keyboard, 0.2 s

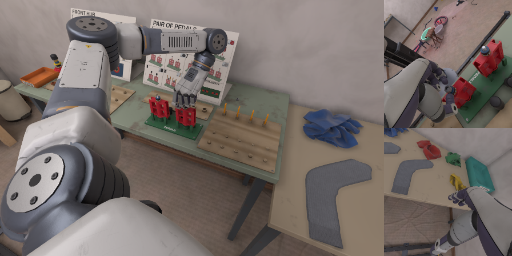R 574 280 -151, 0 100 0, 74 0 68, 96, tips 15 -12 123, 21 106 124, 4 106 125, -13 107 122, -28 104 102. L -21 419 516, 0 100 1, 68 0 74, 12, tips 17 -28 107, 18 -66 108, 6 -44 70, -10 -40 62, -21 -40 56. Base. Head 47 46. Camera 534, 0 72 70, 100 0 0

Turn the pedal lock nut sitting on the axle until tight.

L> w1 q21 x1 index 0 1 0 middle 0 1 1 little -1 1 2
